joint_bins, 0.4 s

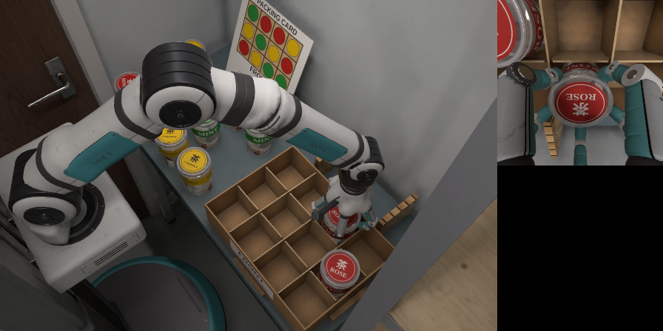R joints 30 44 91 0 45 -67, 570 -293 146, 0 0 -100, 81 59 1, 83, tips 0 -49 146, 47 -15 146, 29 41 147, -29 41 146, -46 -15 146. Torso joints 799. Base. Camera 121 -552 1155, 30 43 -85, 80 -60 -2

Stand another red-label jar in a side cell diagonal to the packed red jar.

128 128 127 128 128 127 140 128 117 130 142 124 131 137 140 131 120 139 131 114 123 131 128 128 128 128
